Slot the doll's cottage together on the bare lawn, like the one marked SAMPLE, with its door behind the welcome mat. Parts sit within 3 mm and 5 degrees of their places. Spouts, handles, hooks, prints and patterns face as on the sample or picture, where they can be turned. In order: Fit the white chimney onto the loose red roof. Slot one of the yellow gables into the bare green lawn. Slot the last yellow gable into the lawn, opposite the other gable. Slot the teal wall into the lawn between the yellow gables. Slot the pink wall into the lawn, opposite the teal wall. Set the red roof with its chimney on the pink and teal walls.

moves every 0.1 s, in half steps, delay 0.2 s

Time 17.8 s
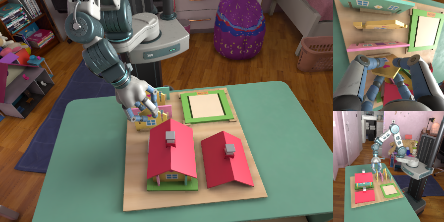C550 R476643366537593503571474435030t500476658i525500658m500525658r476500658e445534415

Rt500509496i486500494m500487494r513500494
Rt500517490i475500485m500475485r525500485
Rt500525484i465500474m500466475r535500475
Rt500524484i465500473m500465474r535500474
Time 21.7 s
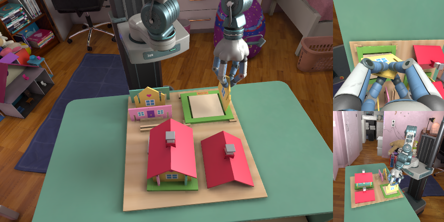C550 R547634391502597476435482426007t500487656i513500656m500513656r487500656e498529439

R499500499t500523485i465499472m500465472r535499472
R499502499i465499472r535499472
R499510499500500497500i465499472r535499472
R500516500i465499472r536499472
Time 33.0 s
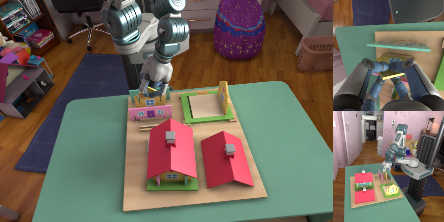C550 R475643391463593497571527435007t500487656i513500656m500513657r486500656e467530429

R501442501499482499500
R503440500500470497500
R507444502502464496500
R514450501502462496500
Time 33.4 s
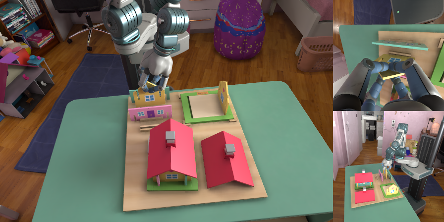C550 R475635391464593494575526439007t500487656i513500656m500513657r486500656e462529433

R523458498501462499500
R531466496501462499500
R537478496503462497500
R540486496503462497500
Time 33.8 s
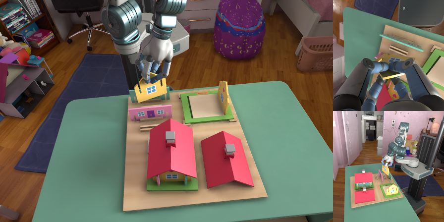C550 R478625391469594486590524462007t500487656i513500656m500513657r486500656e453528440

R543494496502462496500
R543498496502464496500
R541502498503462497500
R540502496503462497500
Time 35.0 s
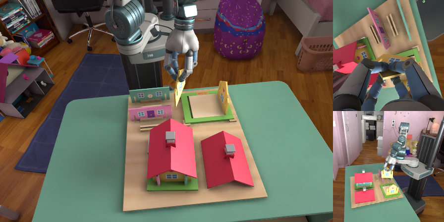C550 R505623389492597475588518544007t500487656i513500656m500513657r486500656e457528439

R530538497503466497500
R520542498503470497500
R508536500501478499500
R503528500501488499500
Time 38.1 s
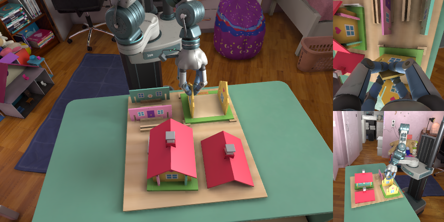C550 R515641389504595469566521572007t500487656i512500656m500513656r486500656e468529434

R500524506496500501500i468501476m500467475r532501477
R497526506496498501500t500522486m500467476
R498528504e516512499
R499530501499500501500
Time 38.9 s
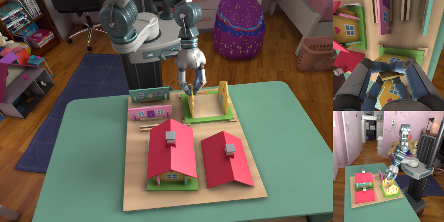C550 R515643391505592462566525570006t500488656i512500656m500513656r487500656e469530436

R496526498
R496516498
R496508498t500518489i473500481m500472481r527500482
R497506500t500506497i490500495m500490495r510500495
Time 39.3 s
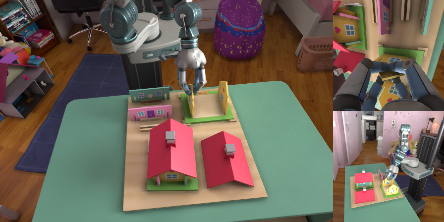C550 R515643391505593462566525571006t500488656i512500656m500513656r487500656e469530436

Rt500499500i501500500m500501500r499500500
Rt500497500i503500500m500503500r497500500
Rt500495500i505500500m500504500r495500500
R499506499t500490500i510500500m500509500r490500500
Rt500489501i511500501m500510500r489500501
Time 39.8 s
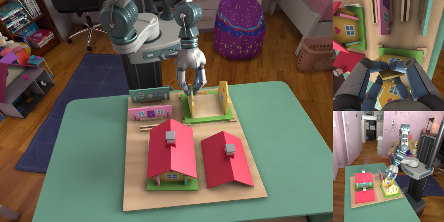C550 R515643391504593463566525571011t500485656i515500656m500516657r484500656e468530436

Rt500493501i508500501m500508501r494500501
Rt500498501i503500501m500503501
Rr501500501
Rr501500500
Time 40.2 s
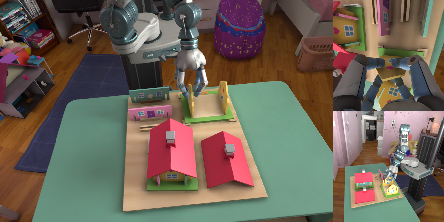C550 R515643391504593463566525571031t500475657i525500657m500525658r475500658e469530435

Ri499500500
hold
R500496500
R500478500
R500456500
R499438501500502500500
R496432501503508500500
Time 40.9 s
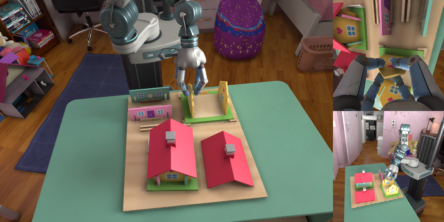C550 R515640391504593463566525571031t500475657i524500657m500525658r476500657e467530436

R484442503506520500500
R474458507508532500500
R466478510508536500500
R461494511508538500500
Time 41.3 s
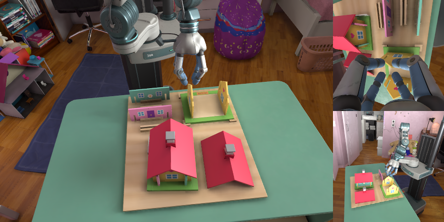C550 R512627392501594465573523565031t500475657i524500657m500525658r476500657e458528439

R461506511508538500500
R466512510510538499500
R467512508509538498500
R466512510509536498500i501500500
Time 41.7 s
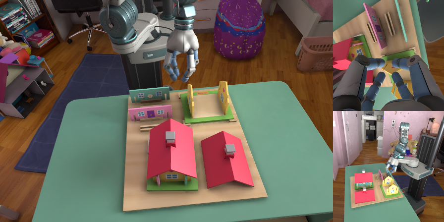C550 R504626394493596472588519544031t500475657i524500657m500525658r476500657e455528440

R467512511507536496500
R468512510509538495500
R467510508509538495500
R467510508509536495500
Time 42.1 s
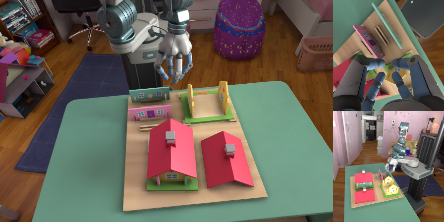C550 R497629397489597481597515519031t500475657i525500657m500525658r476500657e453528440

R468510510506536495500
R468512510506536495500
R467512508506538492500
R467512508506538492500
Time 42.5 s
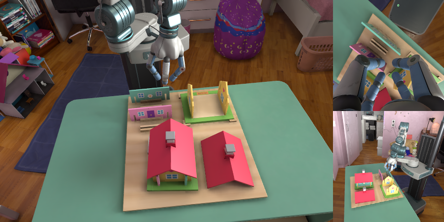C550 R490631399489599489599511493031t500475657i525500657m500525658r476500657e450528441

R466510510505536493500
R464510511505536493500r499500500
R463512512503538492500
R461514511503536492500
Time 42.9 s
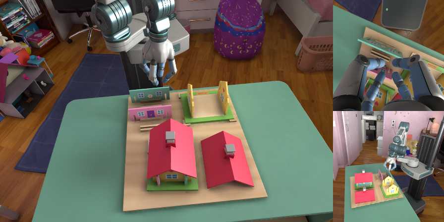C550 R483634401492600495594506467031t500475657i525500657m500525658r476500657e446528443

R463518512503534492500
R468522510503532492500
R478524506502524493500e489504502
R490522504500516497500m500501500e496506496
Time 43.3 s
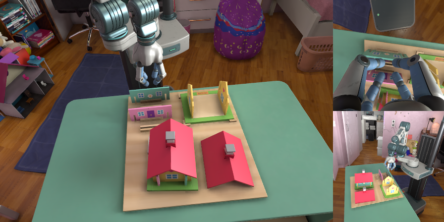C550 R476637403498600499582502443031t500475657i525500657m500525658r475500657e441528447

R497514503e502504496
R501504499e501500499
Re500500500
hold
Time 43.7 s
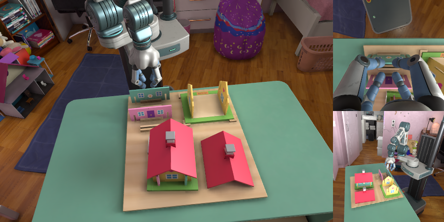C550 R474641404500600500576500435031t500475657i525500657m500525658r475500657e440528446

R500502500
R500516500
R500530500
R500538500
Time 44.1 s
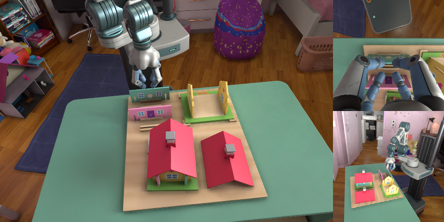C550 R474641404500600500576500435032t500475657i525500657m500526658r475500657e440528446

R500540500
R499536501
R500528500
R500514500
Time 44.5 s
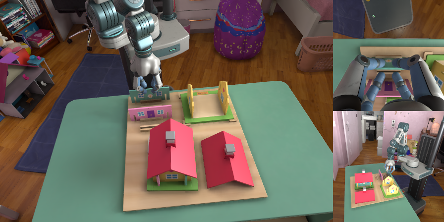C550 R474650404499600500576500435032t500475657i525500657m500526658r475500657e444529441

R500504500
hold
Rt500506500i494500500m500494500r505500500
Rt500512500i488500500m500488500r511500500
Rt500512500i488500500m500488500r511500500
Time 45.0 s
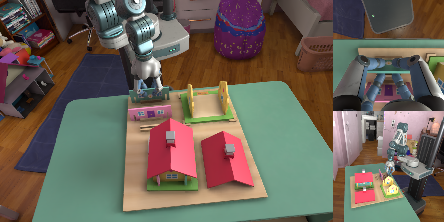C550 R473652404500600500576500435032t500475657i525500657m500526658r475500657e446530439

Rt500501499i497500499m500497499r504500499
Rt500508495i487500493m500486492r513500493
Rt500518488i473500481m500471480r528500481
Rt500527482i462500470m500461470r538500471
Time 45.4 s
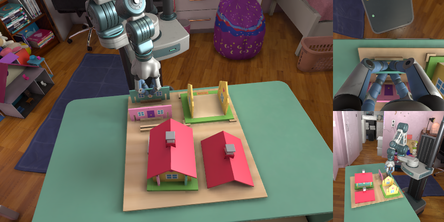C550 R473652404500600500576500435013t500485658i516500658m500517658r483500658e446530439

Ri463500470m500462470r537500471
Rt500525483
Rm500463470r536500471
hold
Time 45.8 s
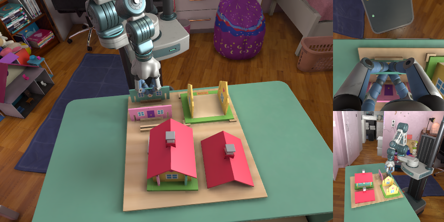C550 R473652404500600500576500435007t500488655i513500655m500513655r487500655e446530439

R500496500
R500478500501500499500
R500456500
R500438500
R501428499499500499500
R504426499
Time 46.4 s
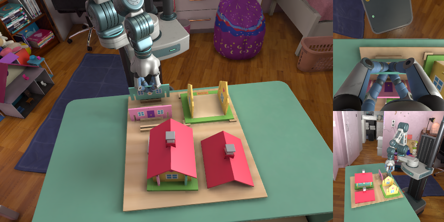C550 R473648404500600500576500435006t500488655i513500655m500513655r487500655e443529442

R509426498501500499500
R520432492501500499500
R535438485500500497500
R558450477502500496500
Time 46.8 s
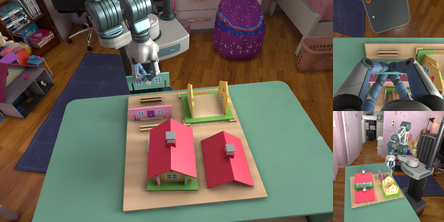C550 R474632404501600500576499435006t500488655i513500655m500513655r487500655e436528451

R577462468502500496500
R591476461500500497500
R597484461499500496500
R598488462499500496500
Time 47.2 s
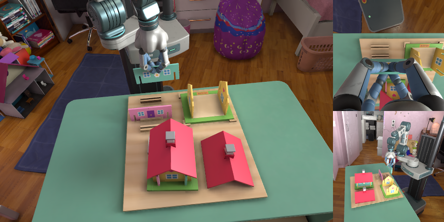C550 R485621399504600500576497435006t500488655i513500655m500513655r487500655e439528449

R598488459500500494500e558518445
R598488459500500494500e561518448
R591488463e560518453
R588490466499500496500e557516459
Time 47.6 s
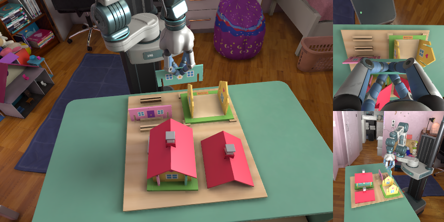C550 R507618391506600500576495435006t500488655i512500655m500513655r487500655e452530436

R572496472e551510467
R552510477499500496500e542508472
R541524482i464499471r536499471e532510479
R523530490i464499471r536499471e519514485
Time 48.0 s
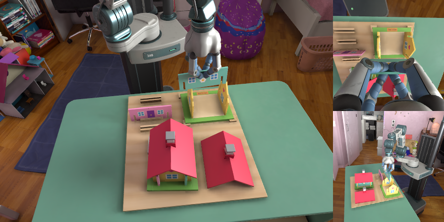C550 R526616383509600500576493435006t500488655i512500655m500513655r487500655e467533426

R509528498t500524484i464499471r536499471e512508492
R501518499i464499471r536499471e501502499
Ri464499471r536499471
Ri464499471r536499471
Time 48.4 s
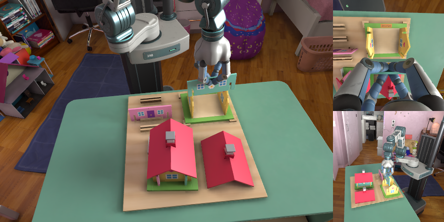C550 R530622382510600500576493435006t500488655i512500655m500513655r487500655e470535423

Ri464499471r536499471
Ri464499471r536499471
R497508503i464499471r536499471
R496516504499502499500i464499471r537499471
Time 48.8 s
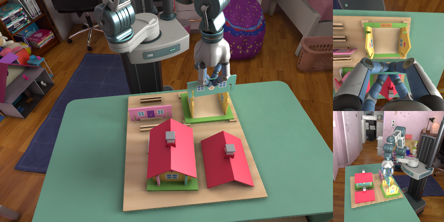C550 R530622381510600500576492435006t500488655i512500655m500513655r487500655e470535423

R497518503i464498471r537498471
R500514500i464498470r536498470
R501516501i464498470r536498470
R501520501i464498471r536498471
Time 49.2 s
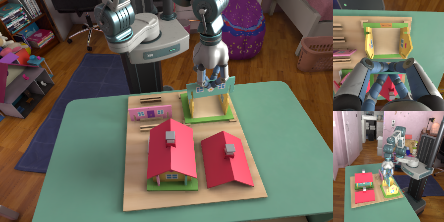C550 R530625382511599499575491435006t500488655i512500655m500513655r487500655e470535424

R500524500i464498471r536498471
R500528500i464498470r536498470
R500532500i463498470m501462469r536498470
R499534501i464498470m501463469r536498470
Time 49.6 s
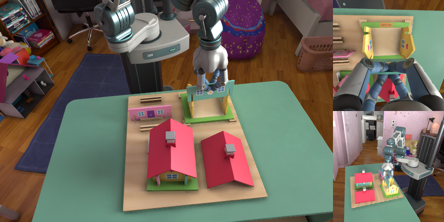C550 R530629382510599499575492435006t500488655i512500655m500513655r487500655e471536423

R500532500i463498470m501463469r536498470
R500530500i464498470m501463469r536498470
R500526500i464498470m501463470r536498470
R500522500i463498470m501463470r536498470
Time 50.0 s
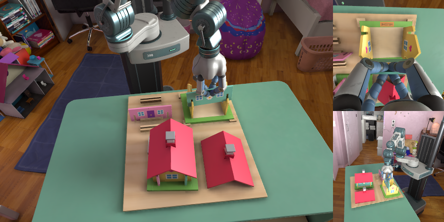C550 R530636382511599499575492435006t500488655i512500655m500513655r487500655e473538421

R500518500i463498470m501463470r536498470
R500516500i463498470m501463470r536498470
R503514500500500503500i463498470m501463470r536498470
R504514502500500506500i463498470m501463470r536498470
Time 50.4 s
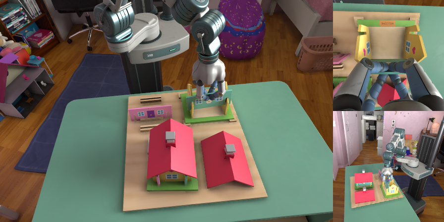C550 R530641382510599499575492435006t500488655i512500655m500513655r487500655e474539420

R506514500498500507500i463498470m501463470r536498470
R506512500498500507500i463498470m501463470r536498470
R503508500i463498470m501463470r536498470
Ri463498470m501463470r536498470
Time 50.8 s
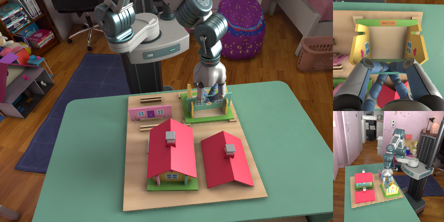C550 R530643382507600499576494435006t500488655i512500655m500513655r487500655e477540419

Ri463498470m501463470r536498470
Ri463498470m501463470r536498470
R501500501501500501500i463498470m501463470r536498470
R503508500501500504500i463498470m501463470r536498470
R506514500501500507500i463498470m501463470r537498470
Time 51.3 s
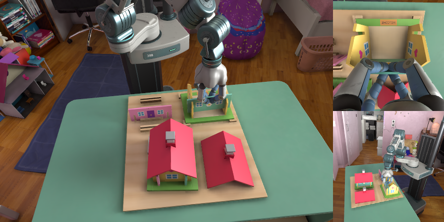C550 R531644382506600499576495435006t500488655i512500655m500513655r487500655e478541419

R507518499500500508500i463498470m501463470r536498470
R506520500500500508500i463498470m501463470r536498470
R503520500i463498470m501463470r536498470
R501522499500500500500i463498470m501463470r537498470
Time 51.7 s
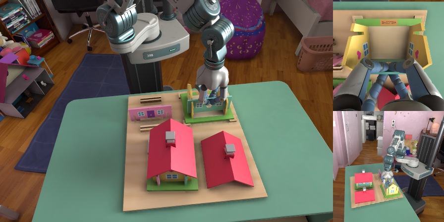C550 R532647382501600499576499435006t500488655i512500655m500513655r487500655e482542418

R500520500i463498470m501463470r537498470
R500518500i463497470m501463470r536497470
R500522500i463497470m501463470r536497470
R500528500t500525483m500462469r537500470
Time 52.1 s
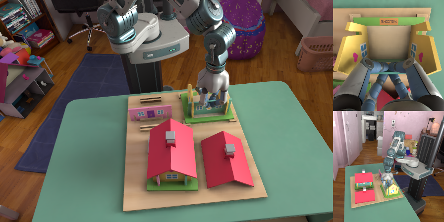C550 R532650382500600499576499435006t500488655i512500655m500513655r487500655e484544417

hold
hold
R500516500
R500508500t500519488i471500479m500470478r529500479
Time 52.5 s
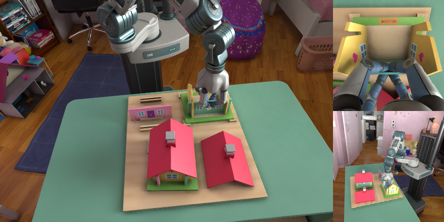C550 R532650382500600498576499435006t500488655i512500655m500513655r487500655e484544417

R500506500t500507496i489500494m500489494r511500494
Rt500499500i501500500m500501500r499500500
Rt500497500i503500500m500503500r497500500
Rt500495500i505500500m500504500r496500500
Rt500492501i509500501m500508501r492500501
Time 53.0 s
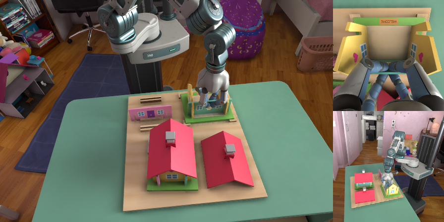C550 R532650382500600499576499435009t500486655i514500655m500514656r486500655e484544417

Rt500490502i510500502m500510501r490500502
Rt500493502m500508502r493500502
Rt500497501i503500501m500503501r497500501
Rt500500501
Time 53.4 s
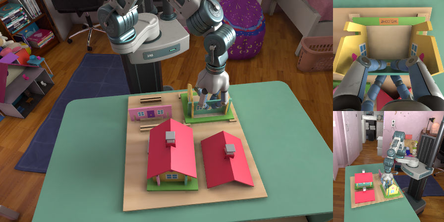C550 R532651382500600499576500435027t500477656i523500656m500523656r477500656e484544417

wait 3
R500478500
R499454499
R497434500
R494428500
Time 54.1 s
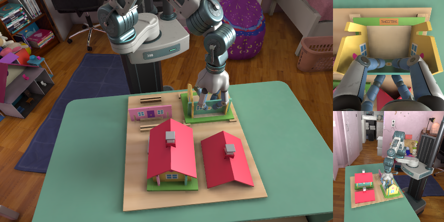C550 R532649382500600499576500435030t500476658i525500657m500524657r475500657e484543417

R483428499
R466438498
R438458497e444486521
R415482496t500499500m500501500
